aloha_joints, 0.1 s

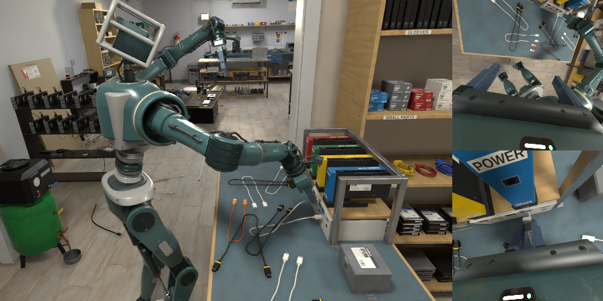R joints 53 87 -72 103 55 -56 65, 450 -535 948, 42 -29 -86, -58 -82 0, 15. L joints 115 19 -75 70 -55 99 -153, 453 10 1330, -9 -43 -90, -59 -71 40, 110. Torso joints 461. Base. Camera -287 -1109 1514, 51 77 -39, 83 -56 -3
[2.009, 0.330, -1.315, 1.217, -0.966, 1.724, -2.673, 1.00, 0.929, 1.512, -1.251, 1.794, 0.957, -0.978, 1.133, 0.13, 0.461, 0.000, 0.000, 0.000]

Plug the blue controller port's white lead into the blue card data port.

[2.009, 0.330, -1.315, 1.217, -0.966, 1.724, -2.672, 1.00, 0.929, 1.509, -1.249, 1.778, 0.964, -0.971, 1.118, 0.00, 0.461, 0.000, 0.000, 0.000]
